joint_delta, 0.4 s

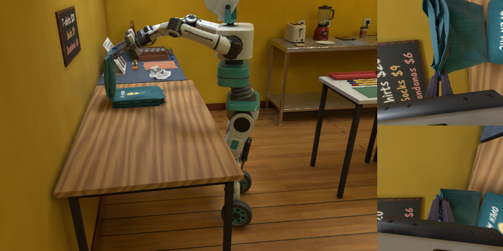R joints 105 12 -119 52 -105 20 137, 832 -70 331, 87 28 -41, -39 -12 -91, 7. L joints 113 8 -123 70 -129 63 8, 763 135 330, 87 29 -41, -38 -13 -91, 7. Torso joints 401. Base. Camera -16 1959 734, 16 -90 -41, -99 -17 -2

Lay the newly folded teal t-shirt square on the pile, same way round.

R487534525578316539666498 L491513491535470492529499 B500500500
